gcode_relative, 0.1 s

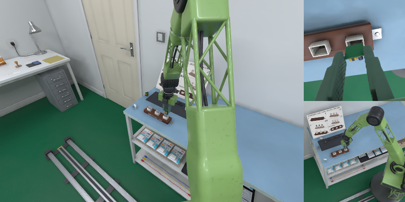R 687 -26 884, 1 0 -100, -66 -75 0, 27. Head -9 39. Camera 24 181 1525, 77 -12 -63, -16 -99 0

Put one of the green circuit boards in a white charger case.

G91 G1 X-0.1 Y0.0 Z-1.5 A-0.1 B-0.1 C-0.4 S21.4
